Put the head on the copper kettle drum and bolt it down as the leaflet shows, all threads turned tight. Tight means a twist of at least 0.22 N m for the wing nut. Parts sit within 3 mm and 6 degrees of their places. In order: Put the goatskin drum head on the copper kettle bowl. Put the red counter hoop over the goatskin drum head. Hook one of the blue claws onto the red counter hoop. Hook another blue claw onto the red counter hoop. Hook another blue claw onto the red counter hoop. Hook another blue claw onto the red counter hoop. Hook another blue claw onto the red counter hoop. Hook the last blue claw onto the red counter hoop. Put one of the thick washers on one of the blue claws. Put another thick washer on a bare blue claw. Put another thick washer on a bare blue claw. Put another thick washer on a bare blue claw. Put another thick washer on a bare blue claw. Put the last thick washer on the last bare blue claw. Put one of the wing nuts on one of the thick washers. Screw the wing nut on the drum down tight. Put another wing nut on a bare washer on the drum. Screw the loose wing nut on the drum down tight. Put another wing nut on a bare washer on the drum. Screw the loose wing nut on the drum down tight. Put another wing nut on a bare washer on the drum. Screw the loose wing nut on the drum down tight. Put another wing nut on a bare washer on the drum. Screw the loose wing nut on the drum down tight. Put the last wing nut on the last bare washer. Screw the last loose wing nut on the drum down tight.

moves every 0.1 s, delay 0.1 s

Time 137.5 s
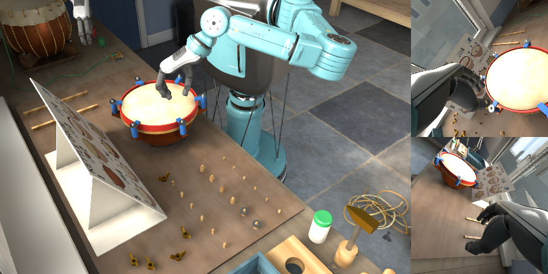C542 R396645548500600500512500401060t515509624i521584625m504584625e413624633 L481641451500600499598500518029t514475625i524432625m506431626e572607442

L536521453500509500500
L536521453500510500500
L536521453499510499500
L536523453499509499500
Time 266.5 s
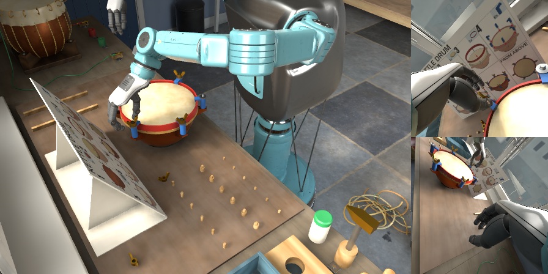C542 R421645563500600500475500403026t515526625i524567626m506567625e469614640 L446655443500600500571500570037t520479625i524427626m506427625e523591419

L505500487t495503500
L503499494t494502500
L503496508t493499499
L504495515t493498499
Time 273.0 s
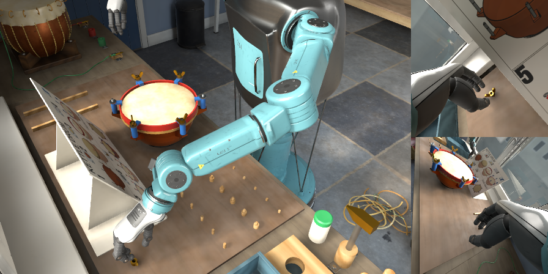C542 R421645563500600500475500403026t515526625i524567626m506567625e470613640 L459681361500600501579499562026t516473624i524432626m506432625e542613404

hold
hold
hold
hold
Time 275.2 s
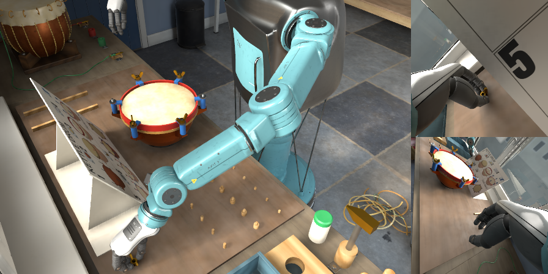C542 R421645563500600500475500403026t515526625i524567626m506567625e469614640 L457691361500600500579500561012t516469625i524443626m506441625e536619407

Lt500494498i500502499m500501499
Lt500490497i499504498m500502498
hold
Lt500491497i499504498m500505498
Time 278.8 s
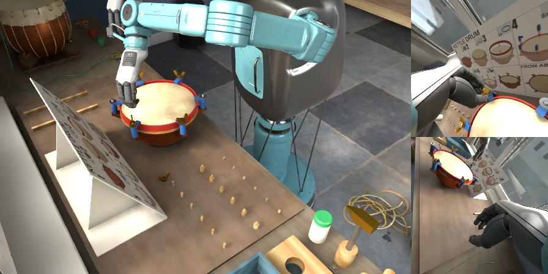C542 R421645563500600500475500403026t515526625i524567626m506567625e469614640 L446644454501600500512500599007t516466625i524445625m506442625e509584439

L465505534500494501500e472528550
L471510527500495501500e478533544
L479514518500497501500e485530533
L489516509e491524518
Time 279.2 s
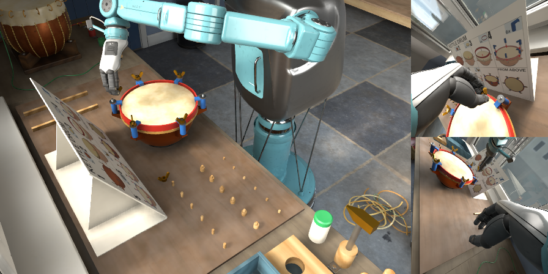C542 R421645563500600500475500403026t515526625i524567626m506567625e470613640 L432647469500600501503499600007t516466625i524445625m506442625e498595461

L495513503500499501500e495515507
Lt499494499i500502500m500504499
hold
Lt499494498
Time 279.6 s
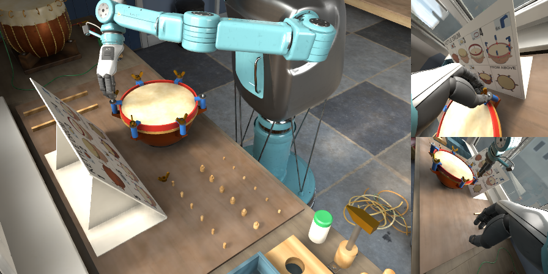C542 R421645563500600500475500403026t515526625i524567626m506567625e469614640 L429652472500600501501499600008t516466625i524445625m506442625e496602467

Lm500504498
L500501500499500500500
L499503500498500500500
L499504500497500500500
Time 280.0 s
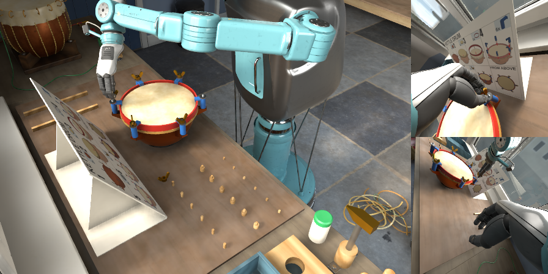C542 R421645563500600500475500403026t515526625i524567626m506567625e469614640 L429652472500600500501500600008t515466625i524445626m506442625e496602466

L499504500e499509502
L499503500
L500504499
L500504500
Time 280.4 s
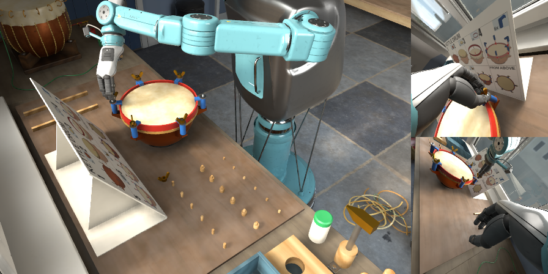C542 R421645563500600500475500403026t515526625i524567626m506567625e470614640 L429654472500600498501503600008t515466624i524445626m506442625e495605468

L500504500
L500503500500503500500
L500503500500516500500
L501501501500531500500
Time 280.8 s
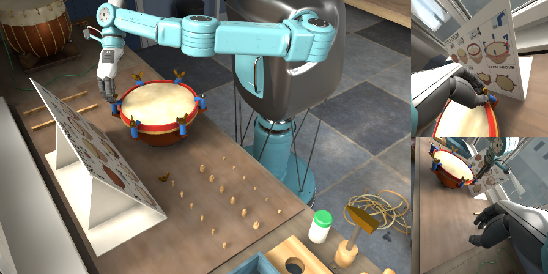C542 R421645563500600500475500403026t515526625i524567626m506567625e469614640 L428655472499600497503503600008t515466624i524445626m506442625e495605467

L501500501500539500500t500493499i499503499m500505498
L501501501500541500500t500492498
L501501501500541500500i499505498e517502457
L501500501501538500500
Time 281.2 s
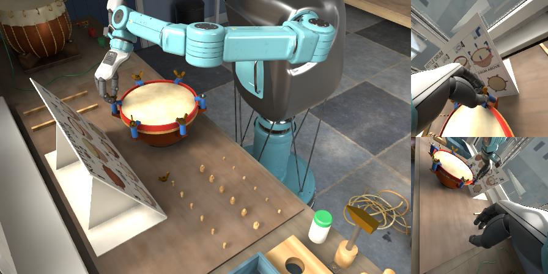C542 R421645563500600500475500403026t515526625i524567626m506567625e470614640 L428655472498600497551503586008t516466625i524444626m506443625e499603449

L501500500501524500500
L501500501500509500500
hold
hold
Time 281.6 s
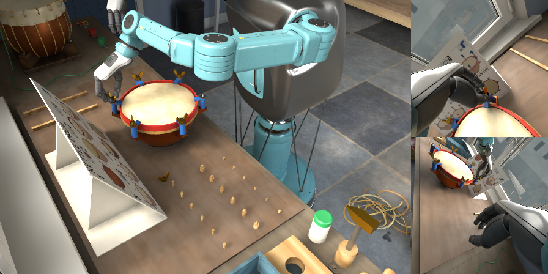C542 R421645563500600500475500403026t515526625i524567626m506567625e470614640 L429655472497600499579503562008t517466625i525444626m506442625e504604438

hold
Lt499496499i499502499m500503499
Lt499500500i500501500m500501500
Lt500501500i500499500m500499500
Lt500502500i500499500m500498500
L500501500t500502500i500498500
Lt500503500i500497500m500497500
Lt500508500i500489500m500491500
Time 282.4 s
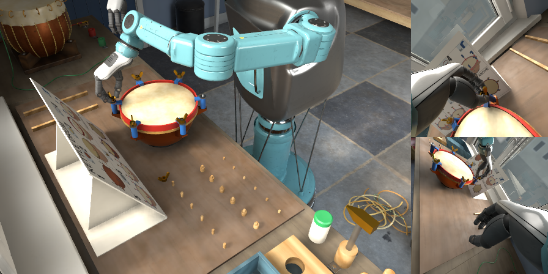C542 R421645563500600500475500403026t515526625i524567626m506567625e470614640 L429655472497600499578503562012t517467625i525442626m507440626e504604438

Lt499512499i499487499m500486499
Lt499509500i499488500m500490500
Li499494500
hold
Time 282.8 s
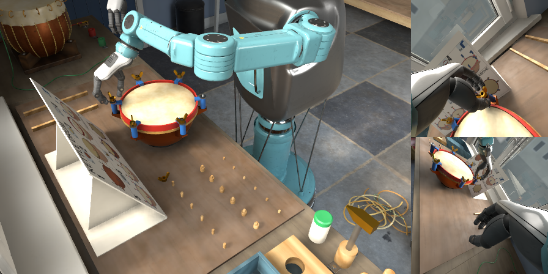C542 R421645563500600500475500403026t515526625i524567626m506567625e469614640 L429655472497600499578503562034t516477624i524430625m507428625e504604439

hold
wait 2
L498499498501500499500
L495497493502500498500
L496497489502500498500
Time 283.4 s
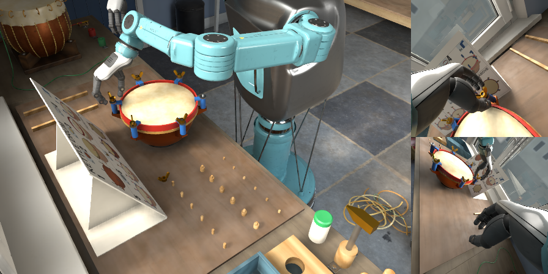C542 R421645563500600500475500403026t515526625i524567626m506567625e469614640 L429655472498600499578502562037t515479625i524428626m507427626e504604439

L500499487
L501500487500501499500
L499500487
L495500488
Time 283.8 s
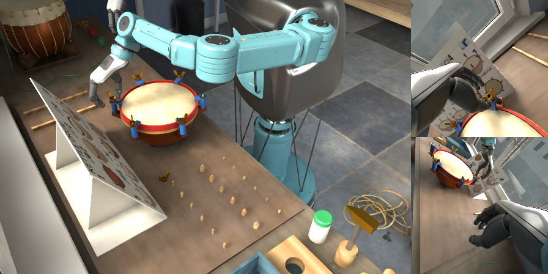C542 R421645563500600500475500403026t515526625i524567626m506567625e469614640 L428655467500600501579500562037t515479625i524428626m507427626e505604436

L491500488
L488500491499501500500t498497499
L486500496
L486500502500501501500t499495499
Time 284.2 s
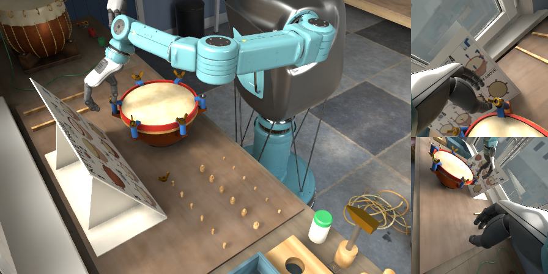C542 R421645563500600500475500403026t515526625i524567626m506567625e470614640 L425655463501600500579499561040t515482625i524428626m507427626e505605436

L487500506
L489500509500501500500t502496500
L492500512t503496500
L496501515t504497500
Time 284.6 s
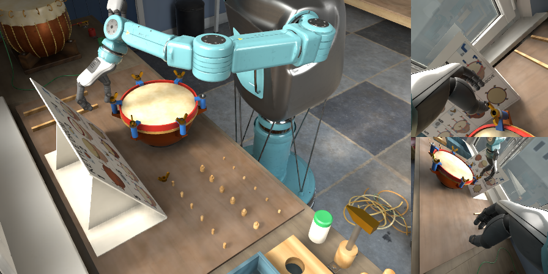C542 R421645563500600500475500403026t515526625i524567626m506567625e469614640 L420655464500600500580500560038t512480624i524428626m507427626e502606441

L500501515500501501500t505498500e496497507
L505501515t505500500
L509500512500501500500t505502500
L512501509t503504501
